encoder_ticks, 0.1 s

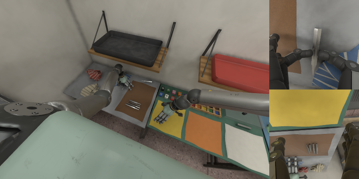R joints 86 26 -125 101 -35 -4 -20, 462 -41 107, 0 34 -94, -100 0 0, 126, tips 0 -75 145, 23 74 147, 0 74 147, -23 74 147. L joints 36 8 19 43 -16 -80 -95, 640 355 19, 3 -13 -99, 1 99 -13, 8, tips 0 16 129, 23 -79 145, 0 -10 131, -23 -84 143. Torso joints 830. Base. Head 23 54. Camera 123 29 806, 53 22 -82, 39 -92 0
3032,2347,624,3198,1650,2007,1824,126,0,-75,145,23,74,147,0,74,147,-23,74,147,2458,2140,2265,2536,1868,1141,967,8,0,16,129,23,-79,145,0,-10,131,-23,-84,143,830,0,0,2048,2307,2667

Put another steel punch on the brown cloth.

3031,2347,624,3198,1650,2007,1824,126,0,-75,145,23,74,147,0,74,147,-23,74,147,2449,2135,2271,2565,1862,1121,972,0,0,12,127,23,-78,145,0,-3,127,-23,-89,139,830,0,0,2048,2305,2666
